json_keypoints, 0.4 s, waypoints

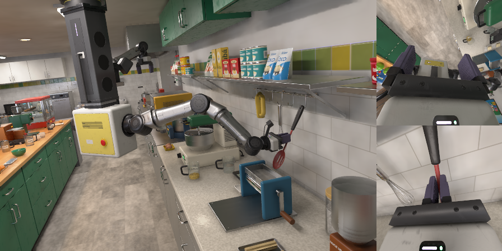R 167 -983 1202, 65 -76 7, -75 -65 -11, 8. L 507 28 1572, 0 0 -100, 0 -100 0, 94. Base. Camera -1156 -1186 1588, 86 47 -21, 46 -88 -11
{"right": {"points": [89.1, -892.3, 1193.2, 177.5, -974.0, 1203.4, 156.6, -992.2, 1200.4]}, "left": {"points": [506.6, 27.8, 1692.2, 506.7, -29.3, 1572.3, 506.6, 84.7, 1572.2]}, "base": [0.0, 0.0, 0.000]}

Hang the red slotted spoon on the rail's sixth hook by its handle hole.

{"right": {"points": [113.7, -924.2, 1151.8, 194.6, -1005.8, 1187.7, 179.5, -1018.9, 1186.4]}, "left": {"points": [506.7, 27.7, 1692.2, 506.7, -29.4, 1572.2, 506.6, 84.6, 1572.2]}, "base": [-0.1, 0.0, 0.000]}
